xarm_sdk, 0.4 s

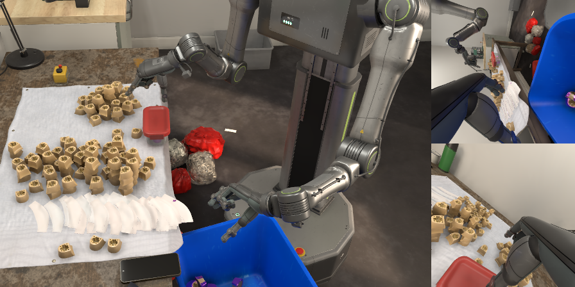R 439 -416 922, 11 -23 -97, 67 -70 24, 78, tips 18 -10 148, 18 119 149, 8 52 88, -12 48 78, -26 47 71. L 674 100 856, 59 -48 -65, 61 79 -3, 106, tips 18 7 148, 29 -117 149, 8 -118 149, -12 -48 78, -25 -47 71. Camera 1425 634 1915, -61 -46 -65, -62 78 3
right.set_servo_cartesian([439.4, -416.1, 922.5, 165.9, 4.2, 42.6])
right.set_gripper_position(578)
right.move_thumb(17.5, -10.3, 147.5)
right.move_index(17.5, 118.7, 149.4)
right.move_middle(7.5, 51.7, 88.2)
right.move_ring(-11.7, 48.3, 78.3)
right.move_little(-25.7, 46.6, 70.8)
left.set_servo_cartesian([673.5, 100.1, 855.9, -177.0, 49.1, 144.6])
left.set_gripper_position(792)
left.move_thumb(18.0, 6.7, 148.4)
left.move_index(28.6, -117.2, 149.3)
left.move_middle(7.6, -117.9, 149.4)
left.move_ring(-12.1, -47.8, 78.3)
left.move_little(-25.4, -46.5, 70.8)

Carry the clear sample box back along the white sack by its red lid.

finish()
